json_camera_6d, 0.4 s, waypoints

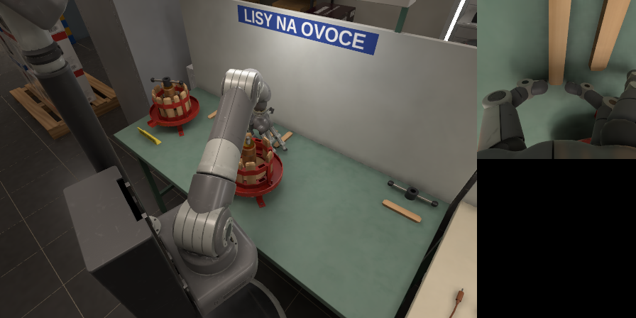R 106 -78 1369, 7 71 70, 72 45 -53, 29, tips 0 -27 158, 30 124 157, 0 25 160, -30 121 160. Base. Camera 926, -7 -71 -70
{"arm": {"position": [0.106, -0.078, 1.369], "rotation": [0.687, -0.543, 0.483, 0.723, 0.447, -0.526], "gripper": 0.029, "thumb": [0.000, -0.027, 0.158], "index": [0.030, 0.124, 0.157], "middle": [0.000, 0.025, 0.160], "ring": [-0.030, 0.121, 0.160]}, "base": [0.000, 0.000, 0.000]}

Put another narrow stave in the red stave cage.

{"arm": {"position": [0.106, -0.077, 1.370], "rotation": [0.686, -0.544, 0.482, 0.724, 0.447, -0.526], "gripper": 0.018, "thumb": [0.000, -0.021, 0.158], "index": [0.030, 0.125, 0.157], "middle": [0.000, 0.020, 0.160], "ring": [-0.030, 0.124, 0.157]}, "base": [0.000, 0.000, 0.000]}
